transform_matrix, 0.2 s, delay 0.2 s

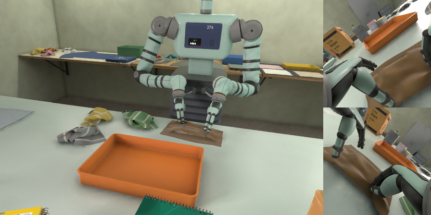R 349 -40 32, 7 20 -98, 100 0 7, 0, tips 13 35 103, 18 46 105, 4 44 104. L 392 79 49, 5 -20 -98, -100 -1 -5, 81, tips 13 10 103, 18 -89 104, 3 -90 105. Base. Camera 1283 77 470, -90 -22 -37, -25 97 3
right matrix: -0.017 0.998 0.068 0.349 0.979 0.003 0.203 -0.040 0.202 0.070 -0.977 0.032; gripper: 0.000; thumb: 0.013 0.035 0.103; index: 0.018 0.046 0.105; middle: 0.004 0.044 0.104
left matrix: -0.003 -0.999 0.048 0.392 -0.979 -0.007 -0.205 0.079 0.205 -0.047 -0.978 0.049; gripper: 0.081; thumb: 0.013 0.010 0.103; index: 0.018 -0.089 0.104; middle: 0.003 -0.090 0.105
base: 0.000 0.000 0.000

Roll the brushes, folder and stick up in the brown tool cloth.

right matrix: -0.017 0.998 0.068 0.342 0.979 0.003 0.203 -0.039 0.203 0.070 -0.977 0.031; thumb: 0.014 0.041 0.101; index: 0.017 0.042 0.103; middle: 0.004 0.045 0.104
left middle: 0.003 -0.089 0.105
base: 0.000 0.000 0.001
